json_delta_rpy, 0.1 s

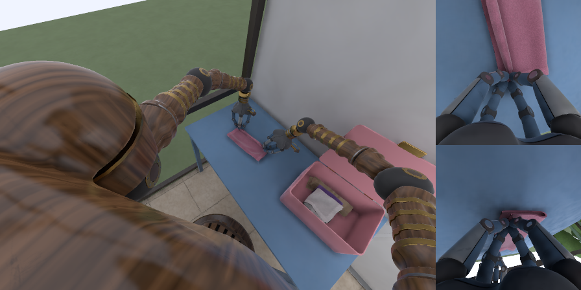R 693 82 821, -22 41 -88, -65 61 45, 1, tips 0 -11 180, 12 4 180, 0 10 177, -10 0 179. L 750 317 820, -31 -15 -94, -87 -35 34, 5, tips 0 16 178, 13 3 180, 4 -8 178, -9 -3 179. Base. Head 35 58. Camera 96 41 1685, 43 30 -85, 57 -82 0

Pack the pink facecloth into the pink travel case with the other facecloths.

{"right": {"position": {"x": 0.5, "y": -1.2, "z": -0.1}, "rotation": {"roll": -0.8, "pitch": -0.5, "yaw": -0.5}, "grip": 0.00, "thumb": {"thumb_x": 0.0, "thumb_y": -3.2, "thumb_z": 0.5}, "index": {"index_x": 2.9, "index_y": 0.0, "index_z": 0.7}, "middle": {"middle_x": 0.1, "middle_y": 2.9, "middle_z": 1.7}, "ring": {"ring_x": -3.5, "ring_y": -0.2, "ring_z": 1.4}}, "left": {"position": {"x": 0.4, "y": 0.2, "z": 0.4}, "rotation": {"roll": 0.5, "pitch": -0.7, "yaw": 0.5}, "grip": 0.00, "thumb": {"thumb_x": 0.0, "thumb_y": 1.9, "thumb_z": -0.1}, "index": {"index_x": 3.9, "index_y": -0.8, "index_z": 1.0}, "middle": {"middle_x": -0.4, "middle_y": -2.7, "middle_z": 0.8}, "ring": {"ring_x": -3.3, "ring_y": -0.2, "ring_z": 0.6}}}
